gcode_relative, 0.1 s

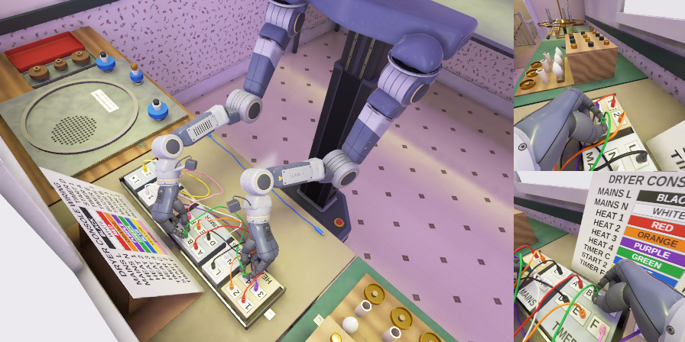R 671 10 76, -13 54 -83, 97 25 1, 0, tips 14 37 124, 16 58 126, 7 45 64, -10 42 57, -21 41 52. L 624 212 77, 57 -1 -82, -1 -100 1, 0, tips 15 -36 124, 16 -58 125, 7 -44 64, -10 -42 57, -22 -41 52. Base. Camera 883 437 920, -47 -41 -78, -71 70 7

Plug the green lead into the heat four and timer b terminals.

T1 G91 G1 X0.0 Y0.0 Z-1.2
T1 M100 (thumb) 0.8 1.6 -0.1
T1 M100 (index) 0.0 -1.0 -0.7
T2 G91 G1 X-0.3 Y-0.4 Z-1.3
T2 M100 (thumb) 0.0 -2.1 -0.5
T2 M100 (index) 0.2 1.6 -0.5
